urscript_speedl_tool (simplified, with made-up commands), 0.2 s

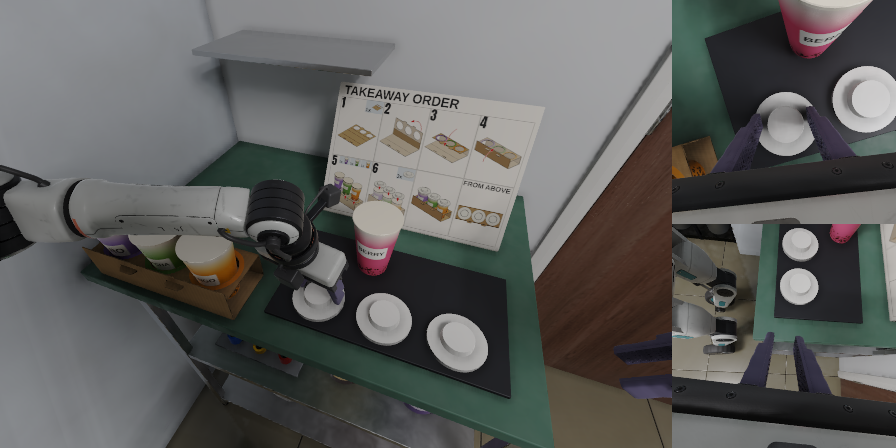R 346 365 139, -45 87 21, 42 0 91, 30. L -30 476 329, 15 95 27, 87 0 -49, 67. Base. Head 14 44. Camera 508, 0 69 73, 100 0 0

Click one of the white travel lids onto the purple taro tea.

right: speedl(in_tool([0.000, 0.000, 0.000, 0.00, 0.00, 0.00]), a=5)
right: rq_move(196)
left: speedl(in_tool([0.000, 0.000, 0.000, 0.00, 0.00, 0.00]), a=5)
left: rq_move(156)
set_base([0.000, 0.000, 0.00])
set_head([0.00, 0.00])
